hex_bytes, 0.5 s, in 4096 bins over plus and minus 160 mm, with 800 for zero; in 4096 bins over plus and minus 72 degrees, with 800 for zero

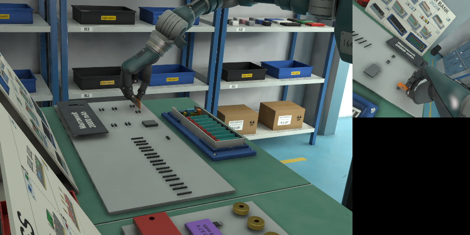R -88 372 1145, 0 100 -1, -91 0 -42, 0, tips 15 40 124, 24 54 125, 6 54 125, -10 40 61, -21 40 55. Base. Camera 419, 3 35 94, 100 -7 0

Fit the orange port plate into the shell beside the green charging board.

9226166ED7BF8AC4E0FFF80080080080080080080080080080180B7D47FE8087E6800800800
